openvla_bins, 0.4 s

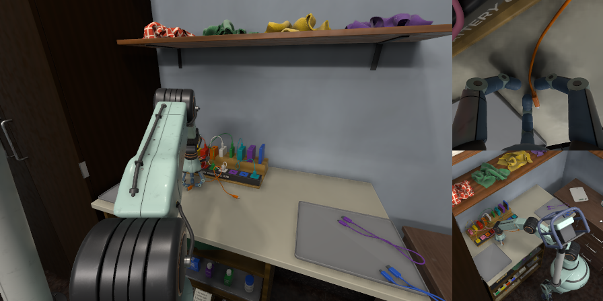R -161 169 986, -2 92 39, 20 38 -90, 24, tips 0 -20 133, 17 10 133, -17 10 133. Base. Camera 551, 0 -92 -40

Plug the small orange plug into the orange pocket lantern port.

128 123 126 128 128 128 44 128 128 128 128 128 128 128 128 128 128 128 128
